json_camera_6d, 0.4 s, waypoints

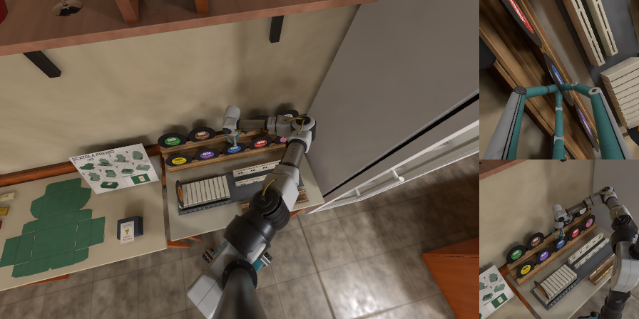R -38 -104 1245, 0 43 90, -72 63 -29, 0, tips 0 -5 198, 6 4 200, -4 2 199. Base. Head -49 64. Camera 1270, 0 -43 -90
{"arm": {"position": [-0.038, -0.104, 1.245], "rotation": [0.690, 0.652, -0.313, -0.724, 0.625, -0.292], "gripper": 0.000, "thumb": [0.000, -0.005, 0.198], "index": [0.006, 0.004, 0.200], "middle": [-0.004, 0.002, 0.199]}, "base": [0.000, 0.000, 0.000], "head": [-0.850, 1.121]}

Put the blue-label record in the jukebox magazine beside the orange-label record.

{"arm": {"position": [-0.038, -0.110, 1.235], "rotation": [0.690, 0.653, -0.312, -0.724, 0.625, -0.292], "gripper": 0.024, "thumb": [0.000, 0.011, 0.191], "index": [-0.019, -0.012, 0.187], "middle": [0.018, -0.010, 0.187]}, "base": [0.000, 0.000, 0.000], "head": [-0.848, 1.121]}
